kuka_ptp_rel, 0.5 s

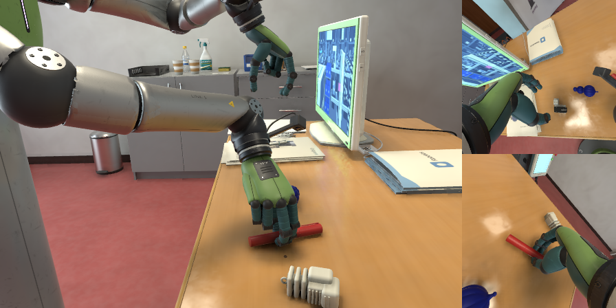R joints 53 -5 -77 49 18 -92 119, 603 -9 15, 4 2 -100, 48 -88 0, 12, tips 16 32 124, 24 60 125, 7 59 125, -10 43 56, -22 42 51. L joints 68 50 -70 105 52 -88 79, 562 243 235, -14 -12 -98, -88 -45 19, 60, tips 15 -9 125, 24 -84 126, 6 -84 126, -10 -40 66, -21 -39 60. Camera 639 -523 333, -21 93 -31, 98 21 -5

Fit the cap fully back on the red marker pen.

R: GRIP(18.4)
R: SET_thumb({thumb_x -1.4, thumb_y -23.3, thumb_z 7.5})
R: SET_index({index_x 2.1, index_y 13.0, index_z 3.2})
R: SET_middle({middle_x 1.3, middle_y 12.6, middle_z 4.3})
L: GRIP(59.3)
